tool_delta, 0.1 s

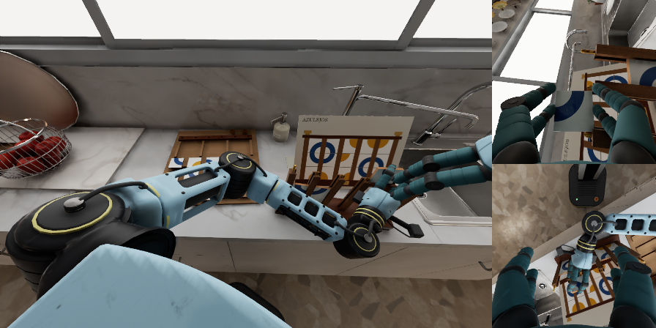R 305 225 117, 0 100 0, -85 0 52, 112, tips 19 -66 131, 19 66 131, -19 66 131, -19 -66 131. L 395 368 262, 73 -6 68, 11 99 -2, 50, tips 18 33 131, 19 -33 131, -19 -35 131, -19 35 131. Base. Head 32 49. Camera 1531, 0 75 66, 100 0 0

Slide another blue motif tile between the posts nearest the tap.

R500500500500500500500i500500500m500500500 L500507500498499501500t500500500i500500500m500525494r500474493 B500500500
